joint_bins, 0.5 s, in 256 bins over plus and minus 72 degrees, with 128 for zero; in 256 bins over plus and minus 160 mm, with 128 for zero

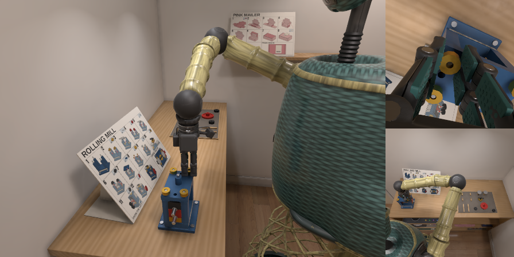R joints 112 -1 81 116 106 72 -100, 407 265 170, 0 0 -100, -54 84 0, 22. Torso joints 656. Base. Camera 43 771 624, 51 -74 -44, -83 -56 -1

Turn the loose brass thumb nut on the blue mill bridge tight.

139 126 121 128 136 117 225 28 128 128 128 128
